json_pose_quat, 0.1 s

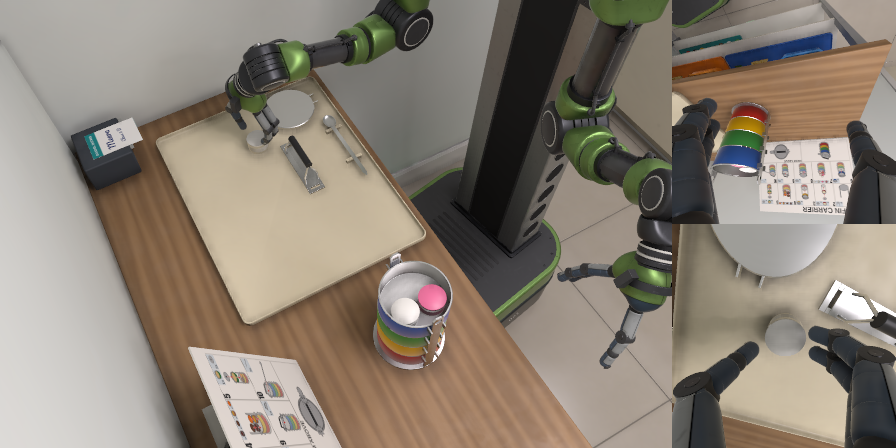R 484 -305 62, 0 0 -100, -34 94 1, 50, tips 0 -34 145, 12 33 147, -12 33 147. L 342 477 204, 38 -19 -91, 45 89 0, 126, tips 0 75 145, 12 -74 147, -12 -74 147. Base. Camera 879 571 1139, -30 -44 -85, -79 62 -4
{"right": {"position": [0.484, -0.305, 0.062], "rotation": [0.001, 0.175, -0.985, -0.002], "gripper": 0.050, "thumb": [0.000, -0.034, 0.145], "index": [0.012, 0.033, 0.147], "middle": [-0.012, 0.033, 0.147]}, "left": {"position": [0.342, 0.477, 0.204], "rotation": [0.211, 0.228, 0.949, -0.050], "gripper": 0.126, "thumb": [0.000, 0.075, 0.145], "index": [0.012, -0.074, 0.147], "middle": [-0.012, -0.074, 0.147]}, "base": [0.000, 0.000, 0.000]}

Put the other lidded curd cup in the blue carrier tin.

{"right": {"position": [0.484, -0.303, 0.062], "rotation": [0.000, 0.174, -0.985, -0.006], "gripper": 0.051, "thumb": [0.000, -0.035, 0.145], "middle": [-0.012, 0.034, 0.146]}, "left": {"position": [0.343, 0.476, 0.203]}}
